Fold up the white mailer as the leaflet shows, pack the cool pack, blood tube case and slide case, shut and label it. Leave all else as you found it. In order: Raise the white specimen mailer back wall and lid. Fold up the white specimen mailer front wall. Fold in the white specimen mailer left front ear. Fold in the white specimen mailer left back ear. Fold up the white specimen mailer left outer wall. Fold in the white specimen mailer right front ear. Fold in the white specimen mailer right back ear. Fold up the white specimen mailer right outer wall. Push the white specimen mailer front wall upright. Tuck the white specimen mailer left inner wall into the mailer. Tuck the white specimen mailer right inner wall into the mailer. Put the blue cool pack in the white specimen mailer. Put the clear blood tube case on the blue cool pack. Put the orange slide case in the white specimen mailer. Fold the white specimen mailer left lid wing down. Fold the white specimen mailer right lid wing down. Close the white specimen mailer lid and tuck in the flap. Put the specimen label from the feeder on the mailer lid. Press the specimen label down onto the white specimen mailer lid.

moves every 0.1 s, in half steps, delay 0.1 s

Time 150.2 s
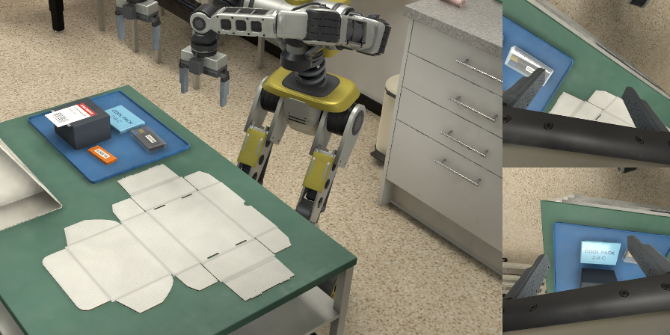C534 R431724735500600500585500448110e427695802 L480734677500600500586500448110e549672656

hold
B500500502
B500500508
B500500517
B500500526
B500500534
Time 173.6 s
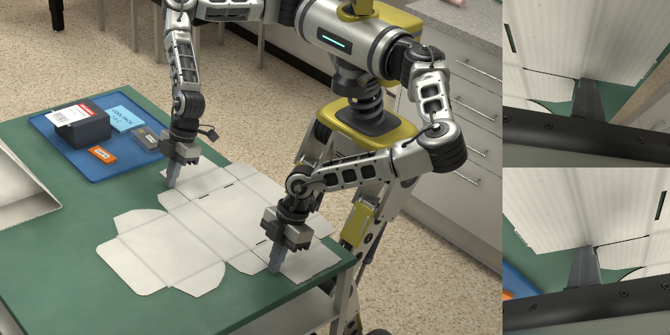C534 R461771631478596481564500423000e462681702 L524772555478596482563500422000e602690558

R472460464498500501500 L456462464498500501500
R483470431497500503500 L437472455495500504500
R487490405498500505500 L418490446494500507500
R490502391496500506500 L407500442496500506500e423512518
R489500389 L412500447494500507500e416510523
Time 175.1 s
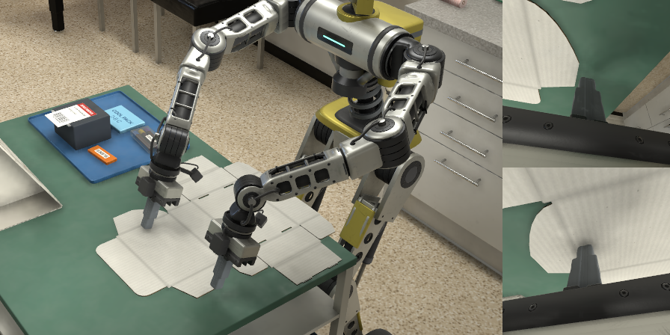C534 R452771588472593477564500423000e481695667 L494766536472593477563500423000e576693564

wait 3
L497504497
hold
hold
L499502498
hold
L499510498
L497524499500498500500
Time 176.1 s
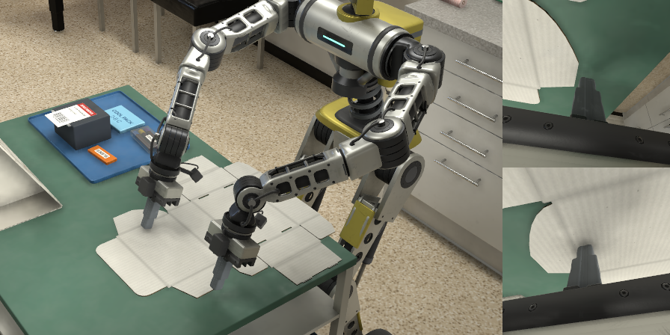C534 R452771588472593477564500423000e481695667 L494767535472593477563500423000e576693564

L496530502
L493524505
L491514508
L488508512
L488504512503500503500
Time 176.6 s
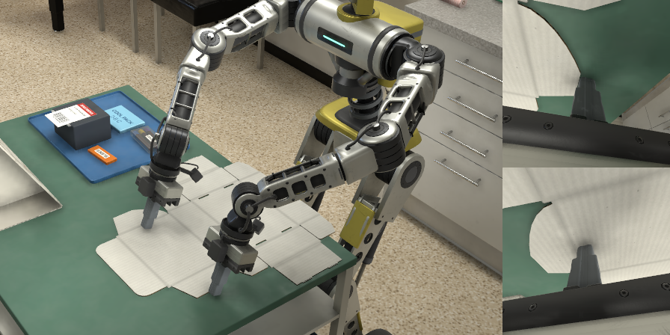C534 R452771588472593477564500423000e481695667 L493771537472593476564500423000e574696566

L490500511510500509500
L490496511519502514500
L490492511526502519500
L490492511528502525500
L490494511529502527500
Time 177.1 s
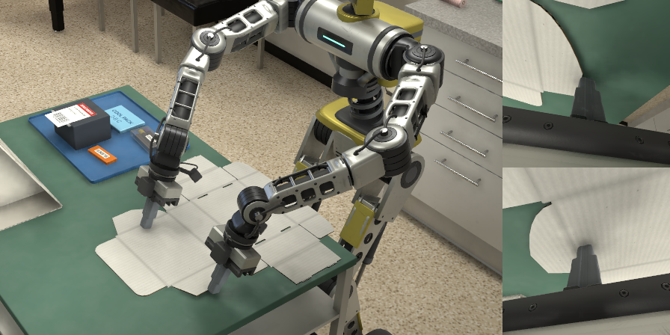C534 R451770588472593477564500423000e481695667 L493770537463592489564517425000e578698564

L488494512531500526500
L488494512531500526500
L488494512531502526500
L487494514531502526500
L487494514531502526500
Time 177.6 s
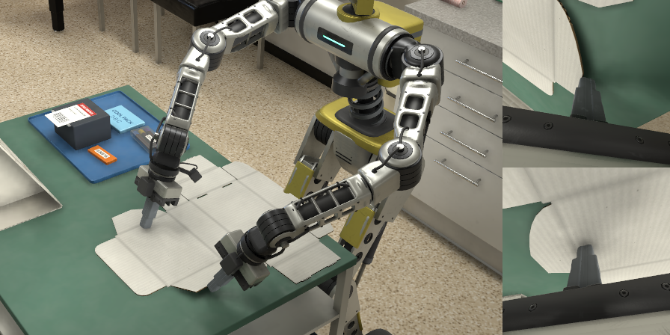C534 R451770589471593477564501423000e481695667 L492769538443581512556549434000e585705564

L487494514531502526500
L485494515528502525500
L486494517526502524500
L484494518521502519500
L481496521516502511500e483506507
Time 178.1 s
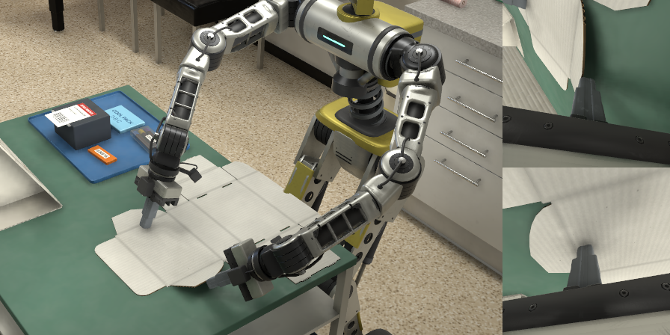C534 R451770589471593477564501423000e481695667 L491767539427562529543574449000e585713566

L480496524509502505500
L480498524
R505506496498498501500 L493496505
R505490491493498505500 L508498488
R514472496491498508500 L520494480511496504529
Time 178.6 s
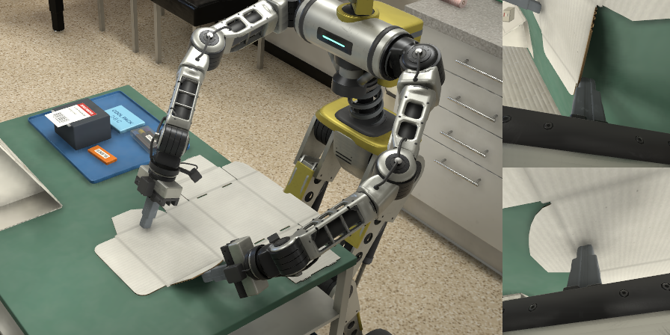C534 R451770588471593476564501423000e481694667 L489766542425558533540578452000e584713567

R527454512491498508500e471438523 L528482479528484510500
R550460531491500510500e472430532 L528476484536478513540
R574482546488500514500 L519476489533480512531
R589500555487500514500 L511480495527484512540
R598504560486502517500 L504480498519486514531
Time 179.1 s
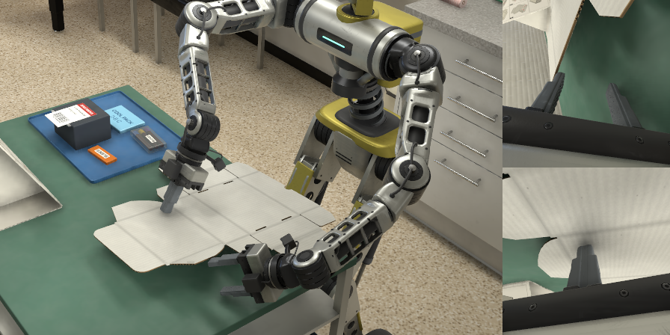C534 R465763595461586466565500424000e475680674 L494761538416542534537590480074e590716566

R608502562484502518500 L497480499510488513527
R610502563484500518500e511502484 L494484502507492510500
R608504562485500520500e524514466 L494494502503494507500
R609502562483500521500e538528451 L494494502
R602506558484500518500e541544449
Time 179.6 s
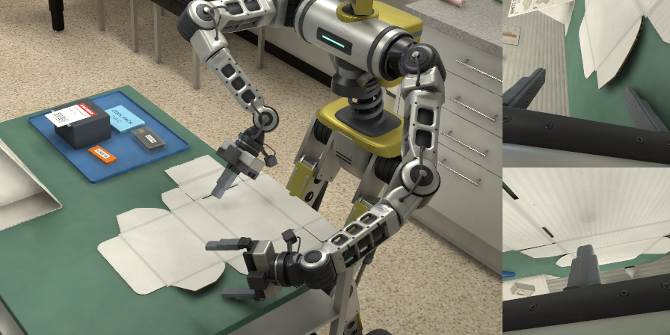C534 R494763612447571454565500424000e476679672 L494756538410531529530595490109e596719567

R567528539490502511500e534558463
R531548517496502506500e515574489
R509544507e501562506 Le500508504
R502530504500500500500e496540511
R499520503
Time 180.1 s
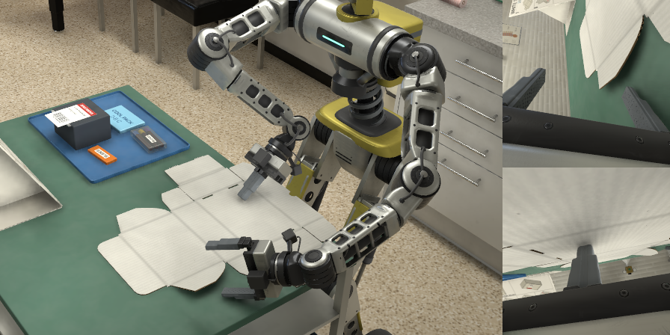C534 R506770619441563449565500424000e483694665 L494756538410531529530595490109e596719567

hold
hold
R500520504
L494502502
L483502512501506502500
L472504521500510500500
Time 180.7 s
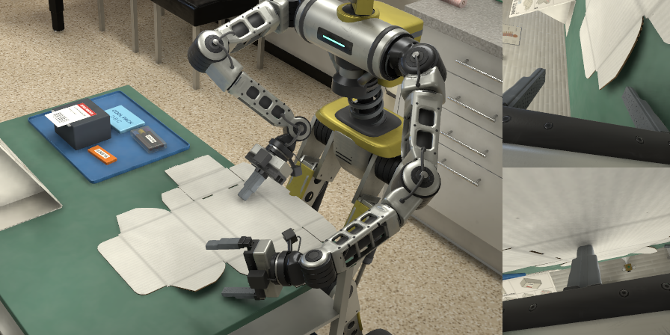C534 R506770619440561449565499424000e482695666 L494756538410531529529595490109e596720567

L467504530500510500500
L468502536500510500500
L470502537500510500500
L473500538499510503500
L482494538494512511500
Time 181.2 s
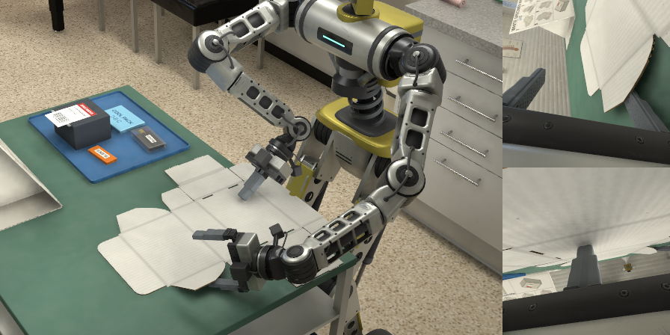C534 R506770619440561449565499424000e483695666 L486757547413530538528595487110e588721570

L493486540489516520497
L505478537486518528500
L514474533485520531492
L522472532485522531500
L527470527483524531493
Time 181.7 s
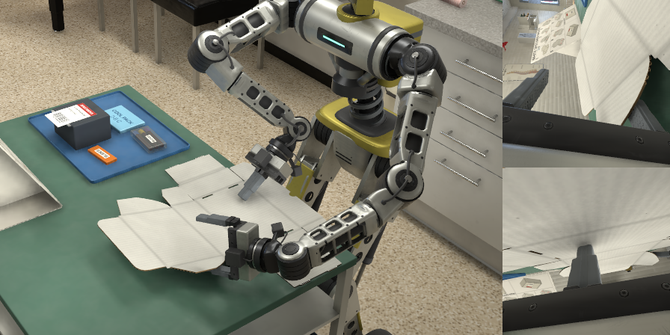C534 R506770619440561448565499424000e483695666 L485752556414519548506596474101e589724571

L531470526481526528500
L531472526480526524494
L533476525477528523500
L535480526476528519495
L537482525475528517500
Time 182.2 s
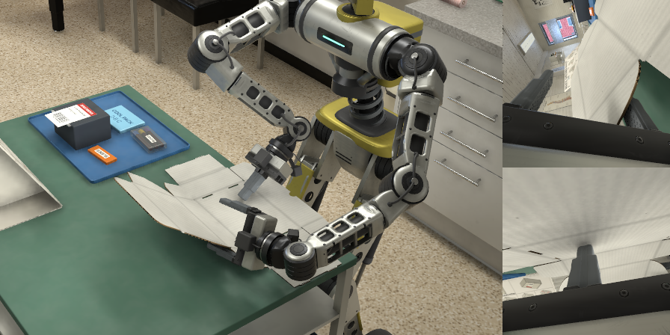C534 R506770619440561448565499424000e482695666 L494745563424509564474587457090e591725571

L537484525472528516495
L536488524471526515500
L539492525471524515496
L542496526470522517500
L542498526469520520497
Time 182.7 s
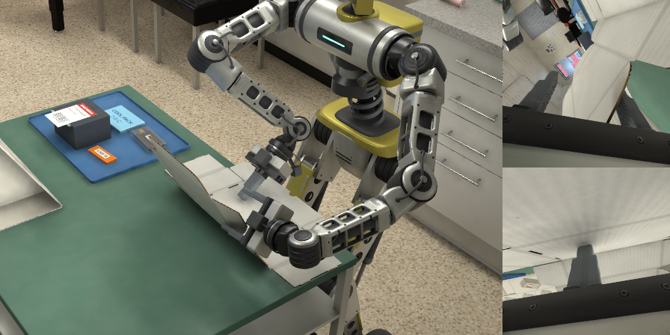C534 R506770619440561448565499424000e483695666 L504741570439518578450567446077e595722569

L542500527467516519500
L542504527467514519497e554492494
L542508526468514521500e555492496
L540512526468512522500e555494500
L538518527469510524500e556498504
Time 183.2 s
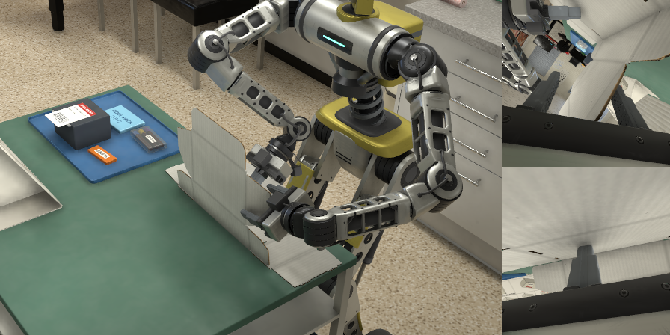C534 R506770619440561448565499424000e483695666 L515741578446531578431537438072e609721567

L537522525470508526496
L534526524470508526500
L532526523470506526500
L529530522470504526500
L528532520471502528497
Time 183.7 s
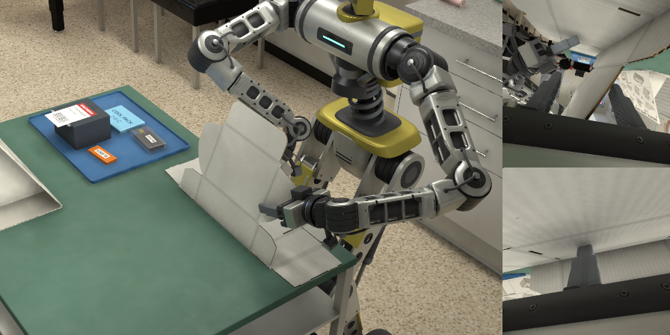C534 R506770619440561448565499424000e482695666 L525746585443540571422499438068e624721570

L526534519469500529500
L522532516470498526500
L517526514475498522500
L510518509484500513500e523490508
L497498497505502496500
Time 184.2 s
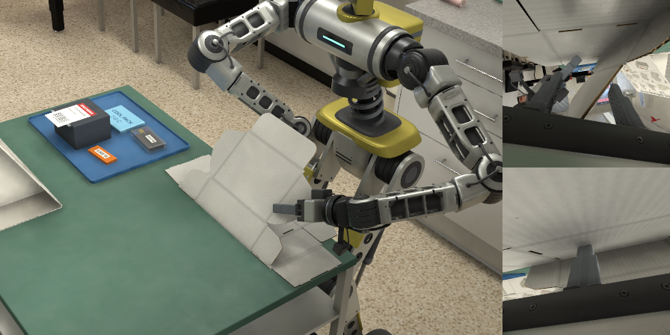C534 R506770619440561448565499424000e482695666 L532754590432543559427462443066e638719575

L483478486525502478503
L468464477540502467503
L460458469551500463500
L454460465557496465500
L451466462559492470503
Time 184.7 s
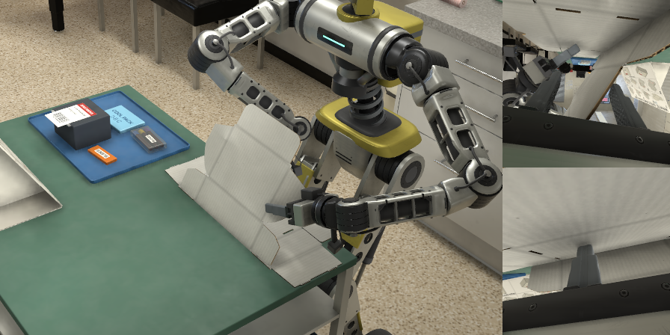C534 R506770619440561449565499424000e483695666 L527748586440539570422492438069e627721571

L448474461558486473500
L449482459558482473500e440512498
L452490460556480474500e450510500
R501516502507500495500 L453496457556476474500e460510504
R507500497508502488500 L459500455553474471500e471512508
